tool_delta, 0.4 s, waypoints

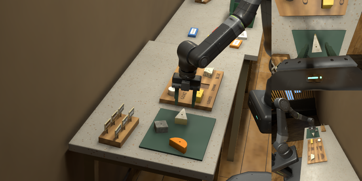R 225 912 1593, 0 100 0, 97 0 -23, 57. Base. Camera 991, 1 48 88, 100 -3 0

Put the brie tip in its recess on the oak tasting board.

R484496502500499499500 B500500500
